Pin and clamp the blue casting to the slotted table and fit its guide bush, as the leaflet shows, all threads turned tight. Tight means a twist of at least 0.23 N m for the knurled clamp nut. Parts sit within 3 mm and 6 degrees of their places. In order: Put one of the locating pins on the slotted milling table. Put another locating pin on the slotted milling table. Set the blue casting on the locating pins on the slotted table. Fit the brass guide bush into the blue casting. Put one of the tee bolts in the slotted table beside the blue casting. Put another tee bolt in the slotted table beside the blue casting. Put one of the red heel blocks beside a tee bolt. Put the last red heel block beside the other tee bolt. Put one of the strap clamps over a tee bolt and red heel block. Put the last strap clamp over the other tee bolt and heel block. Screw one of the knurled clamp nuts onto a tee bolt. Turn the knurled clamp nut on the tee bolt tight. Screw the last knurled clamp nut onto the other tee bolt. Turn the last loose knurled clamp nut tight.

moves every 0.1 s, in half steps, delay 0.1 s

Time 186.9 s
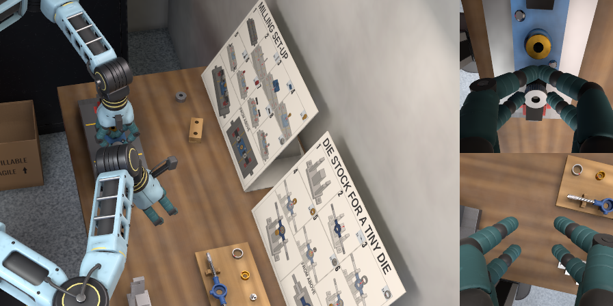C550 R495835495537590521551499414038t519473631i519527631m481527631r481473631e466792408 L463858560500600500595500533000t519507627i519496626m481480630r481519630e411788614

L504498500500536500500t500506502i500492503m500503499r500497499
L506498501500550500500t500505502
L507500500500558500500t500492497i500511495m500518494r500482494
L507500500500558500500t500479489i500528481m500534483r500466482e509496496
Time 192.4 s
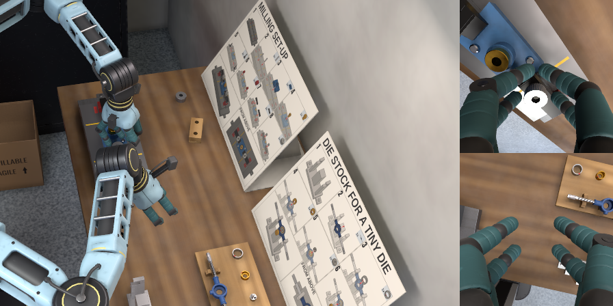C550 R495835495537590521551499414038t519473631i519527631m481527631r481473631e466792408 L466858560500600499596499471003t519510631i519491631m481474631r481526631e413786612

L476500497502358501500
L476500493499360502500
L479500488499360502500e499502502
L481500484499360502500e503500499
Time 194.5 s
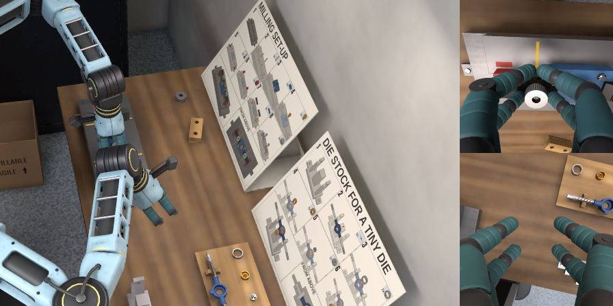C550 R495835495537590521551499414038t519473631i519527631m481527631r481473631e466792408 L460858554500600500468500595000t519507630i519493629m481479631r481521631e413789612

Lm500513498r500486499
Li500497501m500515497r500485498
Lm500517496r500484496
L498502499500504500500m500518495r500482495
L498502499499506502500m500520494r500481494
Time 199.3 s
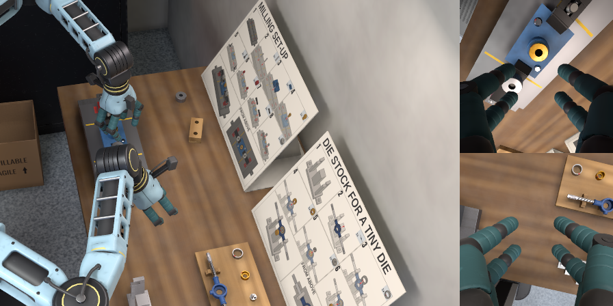C550 R495835495537590521551500414038t519473631i519527631m481527631r481473631e466792408 L467851567507600501556496583045t519531631i519469631m481470631r481531631e407785616

L563498618504458465500
L565498619504454474500
L566500620501452487500e497500501
L569502619495454504500e531500486
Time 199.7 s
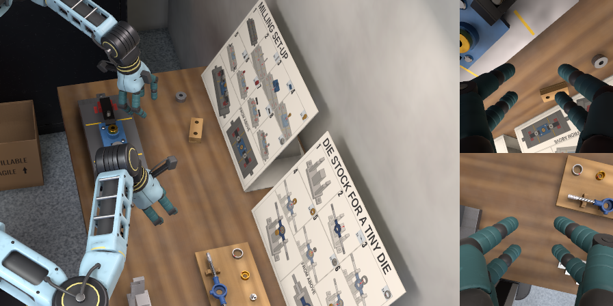C550 R494835495537590521551499414038t519473631i519527631m481527631r481473631e466792408 L479850587523597506533487593046t519531631i519469631m481469631r481531631e399786620

L571508620490454517500e561502471
L571520616487458527500
L566534608485462530500
L549554582488468525500
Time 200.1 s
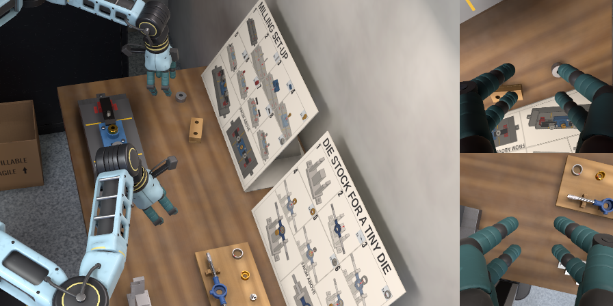C550 R495835495537590521551499414038t519473631i519527631m481527631r481473631e466792408 L491853608510599504509495600046t519531631i519469631m481469631r481531631e407787616

L533566554493476517500
L514562527
L506550510
L499530502501498498500
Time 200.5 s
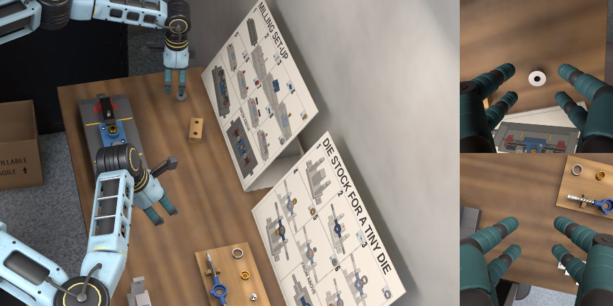C550 R495835495537590521551499414038t519473631i519527631m481527631r481473631e466792408 L496863618499600499496501600046t519531631i519469631m481469631r481531631e422793605

L498516499
hold
hold
hold
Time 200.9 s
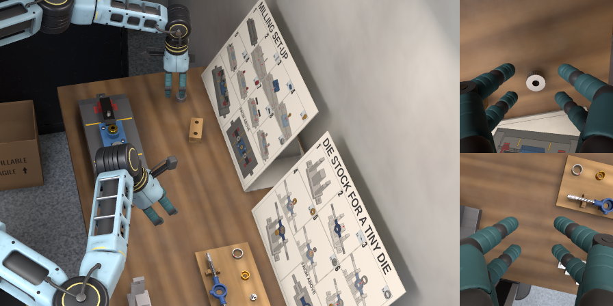C550 R495835495537590521551499414038t519473631i519527631m481527631r481473631e466792408 L497866618500600499495501600046t519531631i519469631m481469631r481531631e423795604

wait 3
L497498498
hold
hold
L494518499t500499500i500501500m500501500r500499500
L492538498502500501500t500495499i500508498m500507499r500492498
L492548498t500499500i500501500m500501500r500499500
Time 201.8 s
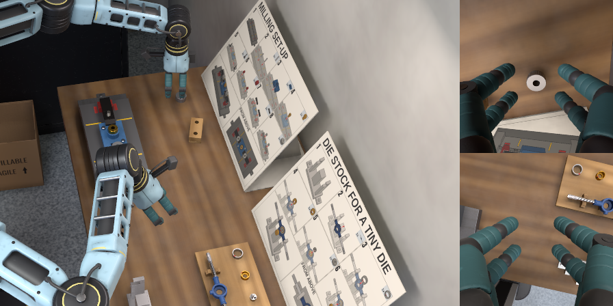C550 R495835495537590521551499414038t519473631i519527631m481527631r481473631e466792408 L497867618500600499496501600046t519531631i519469631m481469631r481531631e422795604

L495542497t500494499i500510498m500509499r500490498
L496526500t500501501i500498501m500498501r500502501
L497512498
L497502498
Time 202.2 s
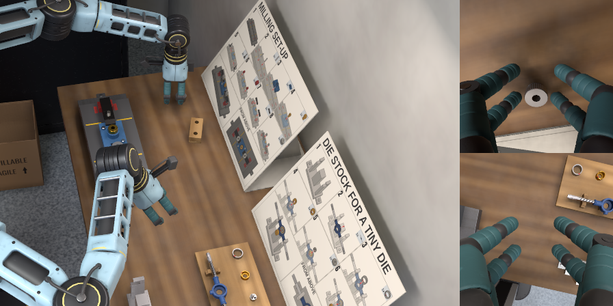C550 R495835495537590521551499414038t519473631i519527631m481527631r481473631e466792408 L496874618499600500496500600036t519527631i519475631m481474631r481525630e424799602

Lt500501500i500497500
Lm500499500
hold
Lt500483500i500510501m500510501r500490501
Li500509502m500517496r500483496
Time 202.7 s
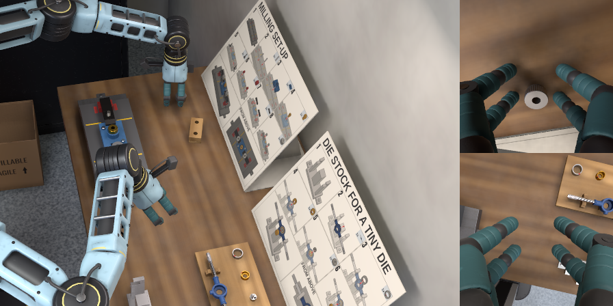C550 R495835495537590521551499414038t519473631i519527631m481527631r481473631e466792408 L496875618500600500496500600042t519529631i519471631m481471631r481528631e423799602

Lt500483499i500509501m500517495r500483495
Lt500492499i500511499m500517494r500483494
Li500512499m500517494r500483494
hold
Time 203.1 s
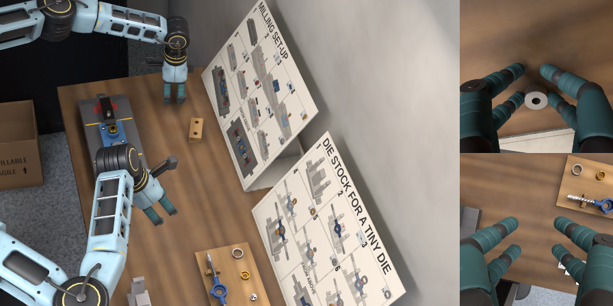C550 R495835495537590521551499414038t519473631i519527631m481527631r481473631e466792408 L496875618500600500496500600014t519511631i519481632m481480630r481520630e423799602

hold
hold
hold
hold
L497484498
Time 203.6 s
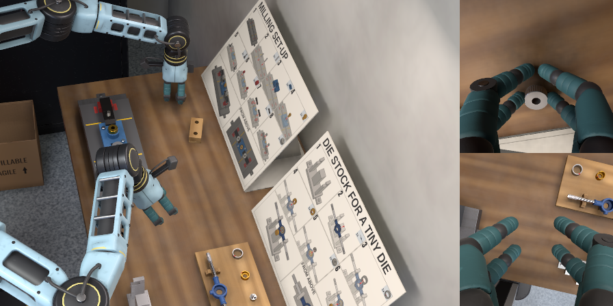C550 R495835495537590521551499414038t519473631i519527631m481527631r481473631e466792408 L496875618500600500496500600003t519509631i519490632m481480630r481520630e423799602

L497468498
L488442493502494497500
L475422483502488492500
L451414462506478485500
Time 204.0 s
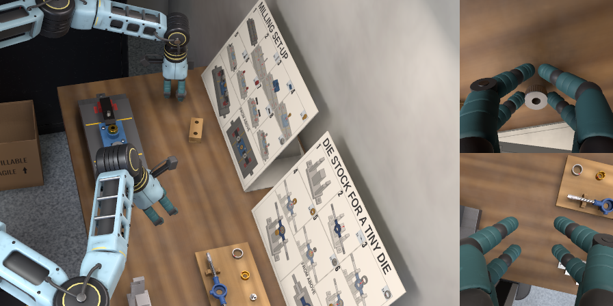C550 R495835495537590521551499414038t519473631i519527631m481527631r481473631e466792408 L496870617500600500495500600003t519509631i519491632m481480630r481520630e422797604

L425418442508470479500
L403436424504462477500
L393452414499456481500
L391468408493454491500
